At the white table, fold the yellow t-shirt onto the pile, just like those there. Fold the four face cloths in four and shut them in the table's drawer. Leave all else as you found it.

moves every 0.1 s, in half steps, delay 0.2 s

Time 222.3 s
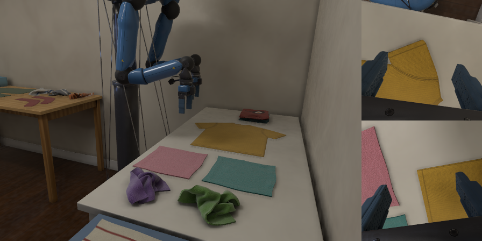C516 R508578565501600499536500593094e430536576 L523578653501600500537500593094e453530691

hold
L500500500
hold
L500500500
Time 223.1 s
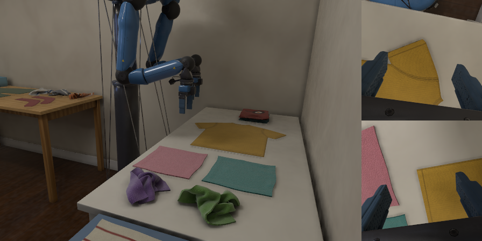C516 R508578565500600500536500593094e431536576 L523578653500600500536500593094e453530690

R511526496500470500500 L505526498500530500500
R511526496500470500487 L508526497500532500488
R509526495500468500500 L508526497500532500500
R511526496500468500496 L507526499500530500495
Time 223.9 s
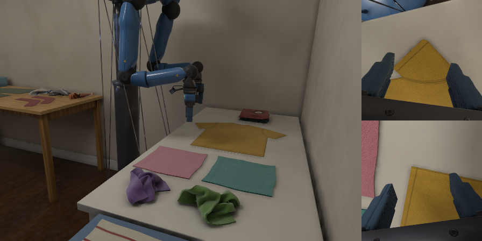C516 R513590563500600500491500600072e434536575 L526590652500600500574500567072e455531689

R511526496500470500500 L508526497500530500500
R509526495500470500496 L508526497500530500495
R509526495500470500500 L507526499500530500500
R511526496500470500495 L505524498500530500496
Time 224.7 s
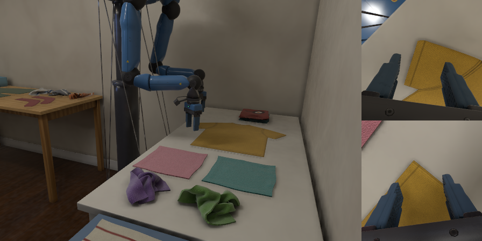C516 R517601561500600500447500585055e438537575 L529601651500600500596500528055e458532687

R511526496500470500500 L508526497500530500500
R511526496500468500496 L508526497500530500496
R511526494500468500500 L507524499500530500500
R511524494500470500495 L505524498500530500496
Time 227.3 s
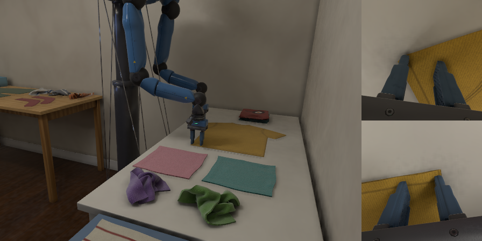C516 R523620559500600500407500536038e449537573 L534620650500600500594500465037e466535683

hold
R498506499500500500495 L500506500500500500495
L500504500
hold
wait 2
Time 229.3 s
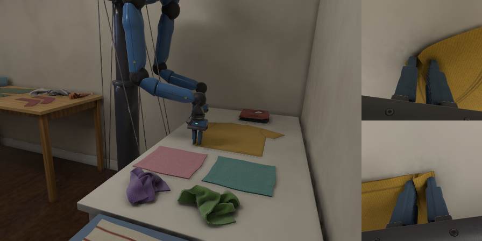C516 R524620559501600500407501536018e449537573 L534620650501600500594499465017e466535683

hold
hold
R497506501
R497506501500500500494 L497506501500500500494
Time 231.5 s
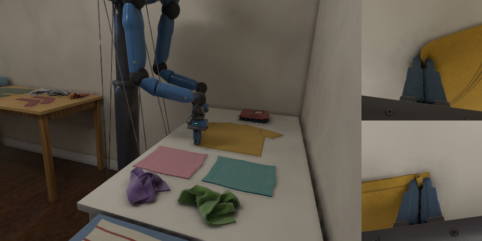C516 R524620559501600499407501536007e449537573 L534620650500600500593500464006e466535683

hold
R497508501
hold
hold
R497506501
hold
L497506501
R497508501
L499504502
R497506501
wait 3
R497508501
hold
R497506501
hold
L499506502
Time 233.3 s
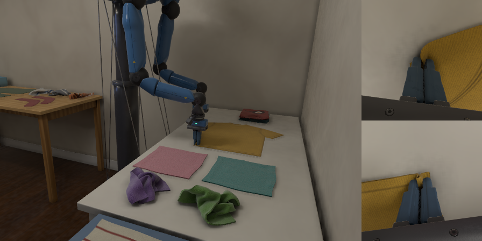C516 R524620559501600499407501536007e449537573 L534620650500600500593500464006e466535683

hold
R497508501
L499504502
hold
R497506501
L498506499
hold
L499504502
hold
R497508501
hold
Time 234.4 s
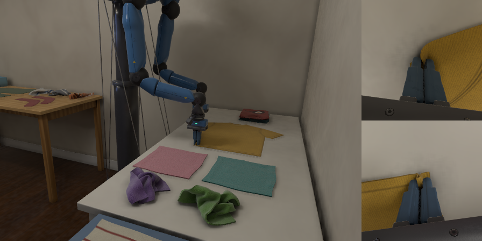C516 R524620559501600499407501536007e449537573 L534620650500600500593500464005e466535683

R497506501
hold
hold
R497508501
hold
hold
R497506501
hold
L497506501
R497508501
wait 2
R496502500501500503500 L497500501
R495498502 L497496503
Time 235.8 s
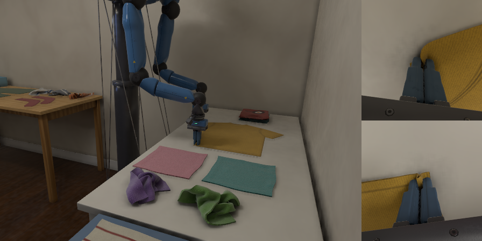C516 R524620559501600499407501536007e449537573 L534620650501600500593499464005e466535683

R496494500 L497494503
R493492501502500501500 L495490502
R481494507 L481492507
R468496512 L467496514
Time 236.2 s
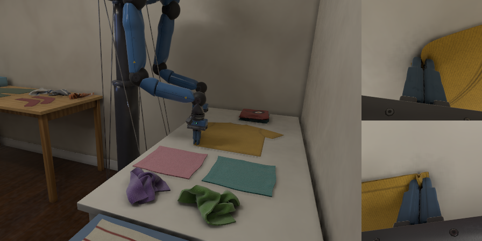C516 R523620559499600500407500536006e448537573 L533619650500600500593500465005e465534684

R462496516 L462498516499502502500
R462498516 L462498516
R463498514 L463498514500500500500
R465498515 L463500514
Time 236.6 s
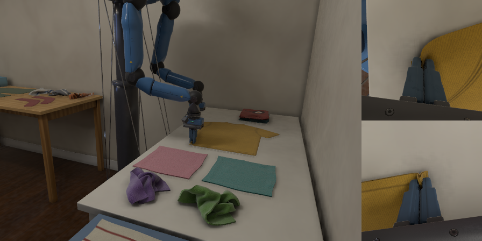C516 R516619562499600500407499536006e440537575 L526618653499600500593501464005e458532687

R465500515 L465498515
R463500514 L465498515
R463498514 L463498514
R463498514 L460498515
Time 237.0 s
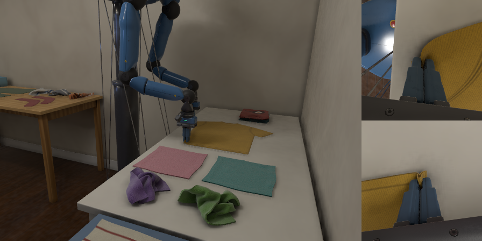C516 R508618565499600500407499536006e432536576 L518618656500600500593500464005e452529691

R463498514 L462498516
R465498513 L467500514
R479500508 L479500508
R494500504
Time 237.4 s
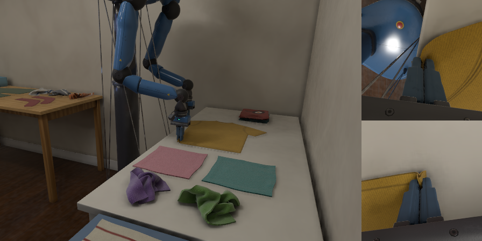C516 R500618568499600500407499536006e424534576 L510618659500600500593500464005e446526696

hold
hold
hold
hold
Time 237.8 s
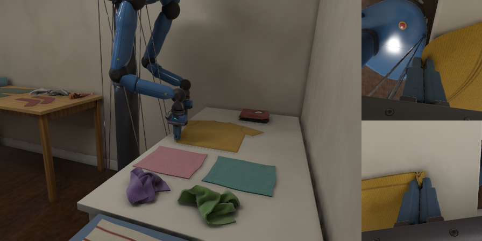C516 R498618569499600500407499536006e423534576 L508617660500600500593500464005e445526696

hold
R501494498501500503500 L503480499
R503490499 L508458497501498503500
R505490498501500503500 L513452495502498505500
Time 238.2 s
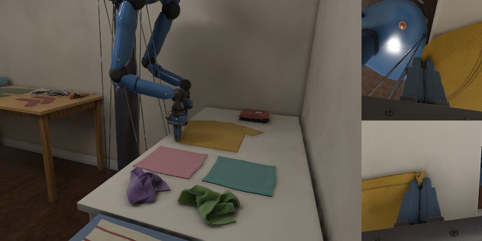C516 R498618569499600500407499536006e423534576 L508617660500600500593500464005e445525696

R505490498502500505500 L519456493502500505500
R508488497502500505500 L525458489502500505500
R511488496502500505500 L530460487502500505500
R511490496502500505500 L537462486504500506500
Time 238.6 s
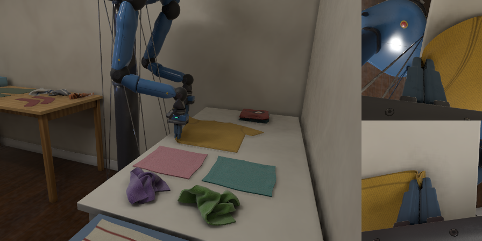C516 R499615568496600502407495536006e425535576 L512607659496600501593504465005e447527694

R511492494502500505500 L542466484504500506500
R514494493502500505500 L549470481504500506500
R516494494503500508500 L551474480503500508495
R516494494503500508500 L554480479503500508500
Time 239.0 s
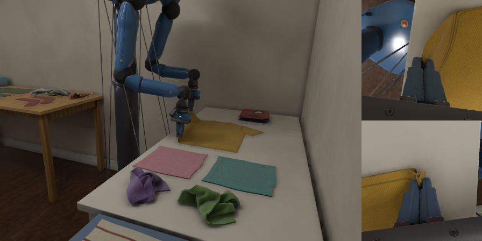C516 R502613567492600503407491536006e430536576 L520599655492600503593509465005e456531688

R516496494503500508500 L557484478501500507500
R516498494503500508500 L559488477502500505500
R517498492503500508500 L561492478504500506500
R519498493503500508500 L561498478503500508500
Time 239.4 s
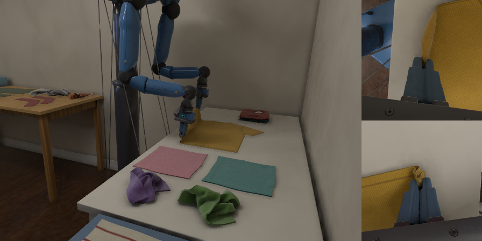C516 R505612566486599506408485536006e437537575 L533594650487599505593514465004e470536681

R519500493504500506500 L561504478503500508500
R516502494503500508500 L559510477503500508500
R516504494503500508500 L557514476503500508500
R517504492501500507500 L554518479503500508500
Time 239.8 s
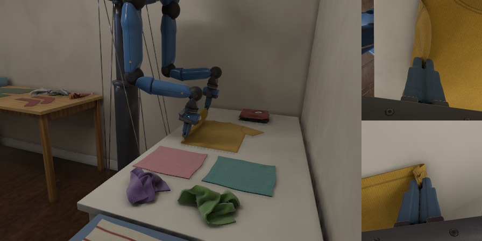C516 R509612564480598508409479535006e445537574 L546595645481598507591521465004e487537673

R514504493503500508500 L551522480504500506500
R513506495503500508500 L549526481504500506500
R513506495503500508500 L543530483503500508500
R511508496503500508500 L540536485503500508500
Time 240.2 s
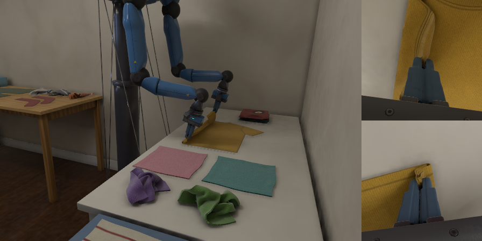C516 R513613563474596510410472535006e453536572 L558599641474596510590527466004e503534666

R511508496503500508500 L535540487503500508500
R508508497505500509500 L527540490503500508500
R505508498505500509500 L521542492503500508500
R503510499502500510500 L513544495503500508500
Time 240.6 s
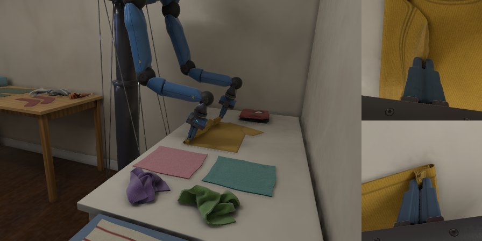C516 R515615562468594512412466534006e460535570 L567608637468594512588535467004e517529660

R503510499503500508500 L508542497503500508500
R500506500502500505500 L503526499
R500500500
hold
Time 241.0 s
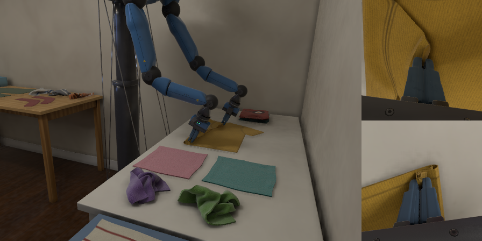C516 R516618562462591515415459533006e466534569 L570617636462591515585541468004e529522655

hold
hold
hold
R505500498 L503500499
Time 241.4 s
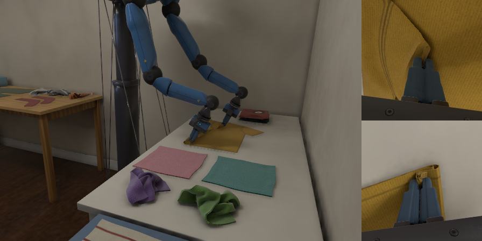C516 R516617562461591515415459533006e466534569 L569617636462591514586540468004e529522655

R508498497501500498520 L505498498501502503522
R508496497 L505494498
R503494497 L505494498
L503496499
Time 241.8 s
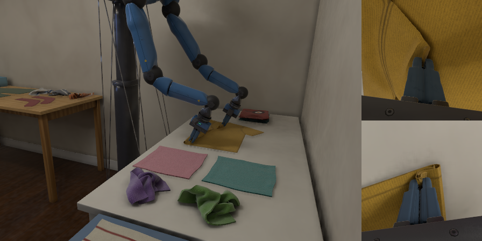C516 R517617561462591515415459533006e467534569 L570617636461591515585541467004e531521654

R500498500498500499506 L503498499501500498503
R508500497496500494500 L508500497499500493500
R518500495496500489500 L514502493494500489500
R521500492495500487500 L519502493493500486500
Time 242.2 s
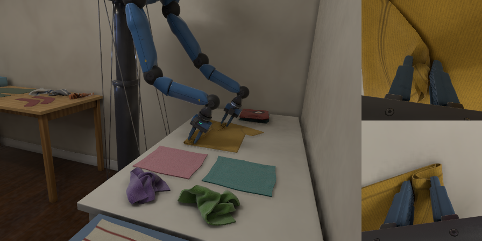C516 R517617561463592514414460533027e466534569 L571616636463591515585540467026e530521654

R519500491494500484500 L521500492494500484500
R519502493494500484500 L519500491493500486500
R519502491493500486503 L519500491493500486503
R521500492493500486500 L520502494496500485500
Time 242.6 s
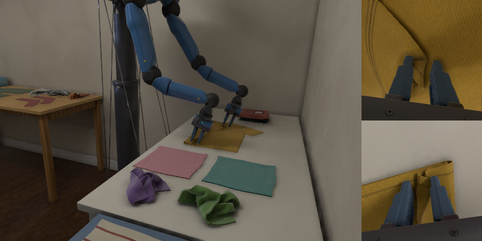C516 R522617559473596511411471534027e463535570 L576617634473596511589529465027e526524656

R521500492496500485500 L521502492496500485500
R519502493496500485500 L519500491493500486500
R519498491493500486504 L519498491493500486504
R524486491493500486500 L525486489493500486500
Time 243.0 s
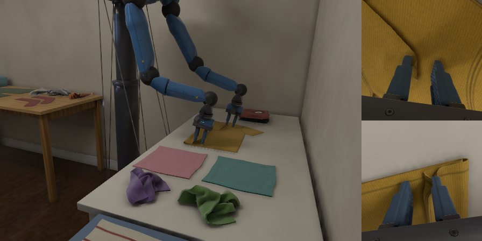C516 R527617557484598507408483535030e461535570 L580617632483598507592518464030e523526657

R529474489494500484504 L529474489494500484504
R532468488494500484500 L531468490496500485500
R527464488495500487500 L529464489495500487500
R517450492 L517448492
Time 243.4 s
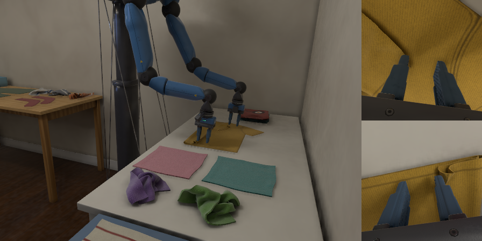C516 R533613555496600502407495536038e459536571 L586613630495600502593506464037e520528659

R505434498 L505432498
R500426500 L500426500
R499424502 L497426501500500500500
R500424500 L497426501
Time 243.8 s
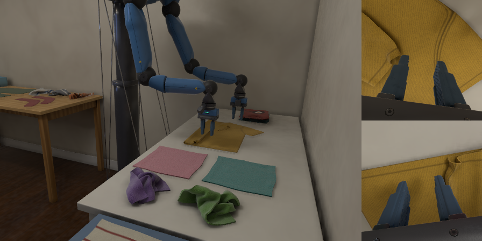C516 R536601554500600500407500536038e458536571 L589600629499600501593501464037e517529660

R500432500 L500432500
R500460500 L500458500
R500488500
L500500500
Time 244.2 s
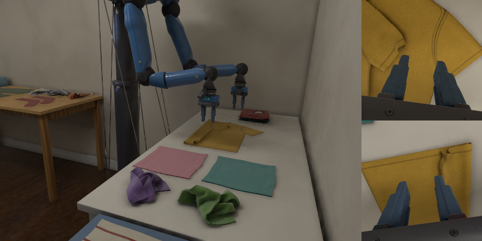C516 R536585554500600500407500536038e458536571 L589585629500600500593500464037e516530660

hold
R505498498 L505498498
R535492485 L535492485
R569486470498500499500 L566486471
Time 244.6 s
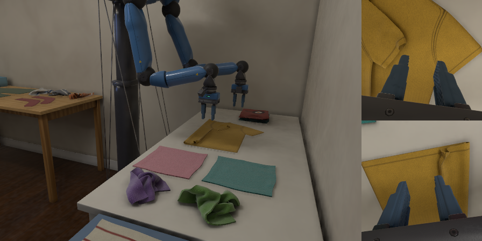C516 R536585554500600501407500536038e459536571 L589585629499600501593501464037e517529660

R586486462 L581486467
R587486463 L582486465498498499500
R585484464 L582484465
R577482467 L572482469
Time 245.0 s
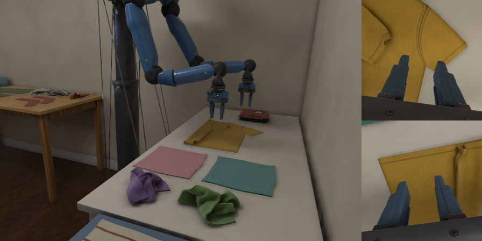C516 R550582548500600500407500536038e476531566 L603582623499600501593501464037e532519653

R544488481 L541486484
R511494494
hold
hold
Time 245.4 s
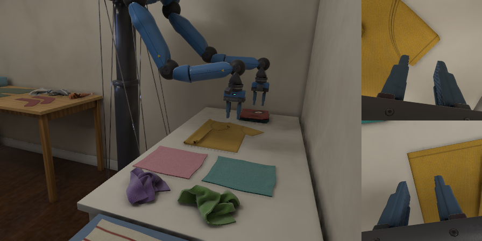C516 R564580542500600500407500536038e487526563 L616580618499600500593501465037e543510649

hold
hold
L503502499
L503502499
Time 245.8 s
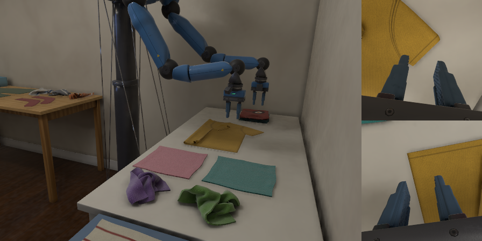C516 R564579542500600500407500536038e486526563 L615579618500600500594500465037e543510649

hold
hold
hold
R499502502 L498504499
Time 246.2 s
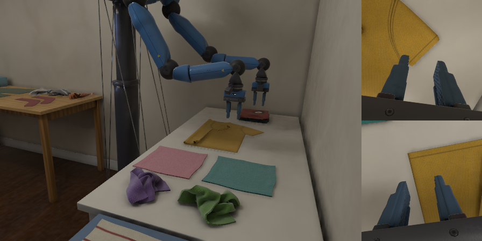C516 R564580542500600500407500536038e486526563 L616580618500600500593500465037e543509649

R500512500e500512500 L500514500e500512500
R500526500e500528500 L500526500e500528500
R500538500e500538500 L500536500e500538500
R500546500e500540500 L500546500e501538498
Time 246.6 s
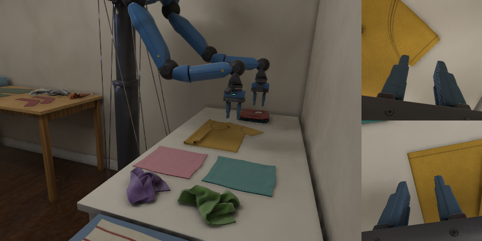C516 R564582542500600500407500536038e486529563 L616582618500600500593500465037e543512649

R500548500e500540500 L500550500e503538499
R500544500e500540500 L500544500e501540498
R500538500e500540500 L500536500e500540500
R500536500e500540500 L500536500e498540499
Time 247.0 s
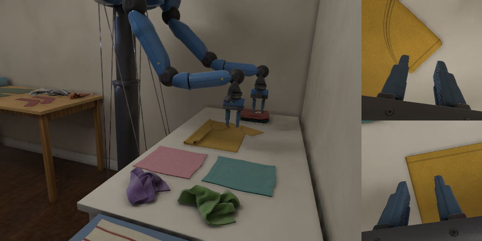C516 R564592542500600500407500536038e486538563 L616593618500600500593500465037e544521649

R500538500e500540500 L500538500e500540500
R500542500e500540500 L500540500e500540500
R500540500e500540500 L500540500e498540499
R500538500e500540500 L500538500e498542499
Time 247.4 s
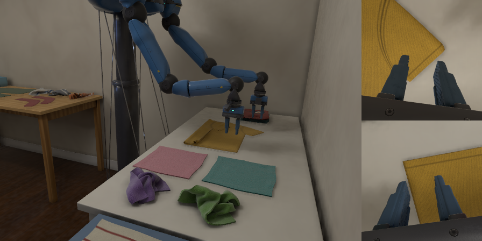C516 R564600542500600500407500536038e486545563 L616600618500600500593500465037e544528649

R500538500e500542500 L498538499e498542499
R500538500e500542500 L498540499e498542499
R497534501e500542500 L500536500e498542499
R497524501e500538500 L499524502e497540501
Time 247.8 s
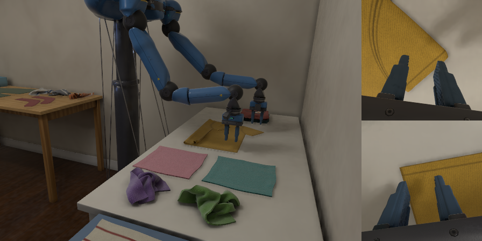C516 R564610542500600500407500536038e486556563 L616610618500600500593500465037e543539649

R500512500e500520500 L499510502e497524501
R500502500
hold
hold
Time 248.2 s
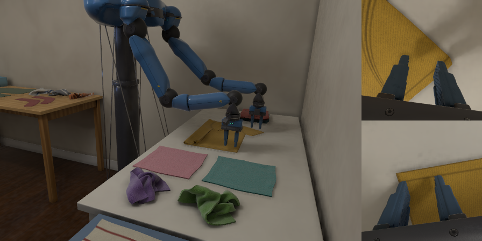C516 R564615542500600500407500536038e486561563 L616615618500600500593500465037e543545649

hold
R508512497 L516512494
R514522493 L527522488
R511516494 L519514491
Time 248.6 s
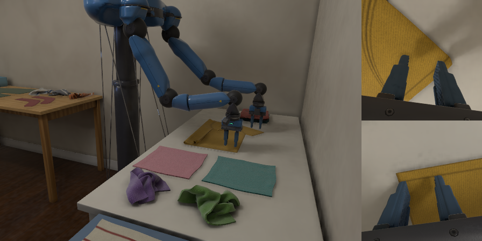C516 R564615542500600500407500536038e487561563 L616615618500600500594500465037e545542648

L505504498501502498500
hold
L497498501500500500500
R499500502
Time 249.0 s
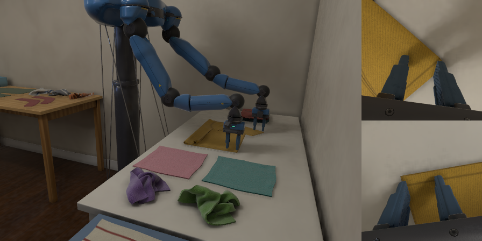C516 R566618541500600500407500536038e488560562 L620618616500600500593500464037e548538647

hold
L500502500
R500512500 L500510500
R498520499 L500518500
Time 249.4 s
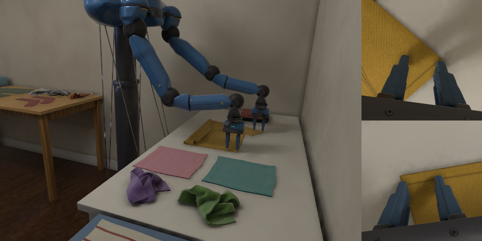C516 R566618541500600500407500536038e488560562 L620618616500600500593500464037e549538647

R498518499 L500516500
R500512500
R500512500
R500510500
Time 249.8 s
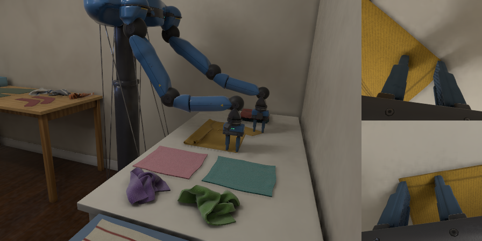C516 R566620541500600500407500536038e489560562 L620620616500600500593500464037e550535646

L501506498
R500508500 L500506500
L500506500
R500508500500500500493 L500506500500500500493
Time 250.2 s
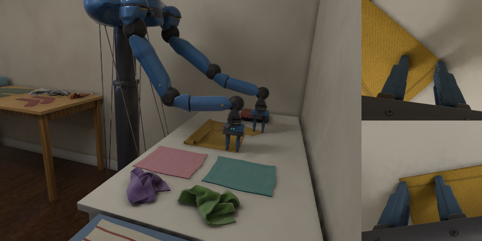C516 R566620541500600500407500536038e489560562 L620620616500600500593500464037e550535646

hold
R500506500
L500506500502500501504
R500508500
L500506500500500500500
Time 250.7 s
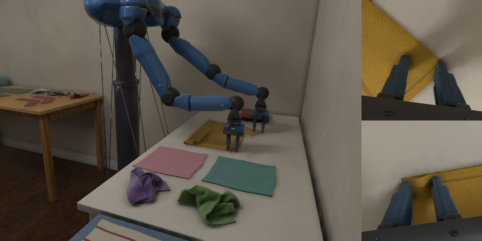C516 R566620541500600500407500536031e489560562 L620620616500600500593500464031e550535646

R500508500500500500493 L500506500500500500493
hold
hold
hold
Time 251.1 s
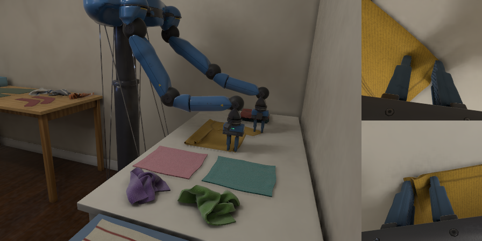C516 R566620541500600499407500536025e489560562 L620620616500600500593500464031e550535646

R500506500
hold
R500508500500500500493 L500508500500500500493
L500506500
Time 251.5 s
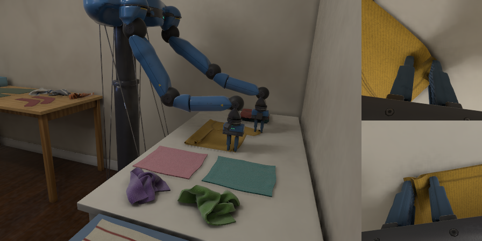C516 R566620541500600499407500536025e489560562 L620620616500600500593500464024e550535646

hold
R501508498502500501504
hold
R500508500
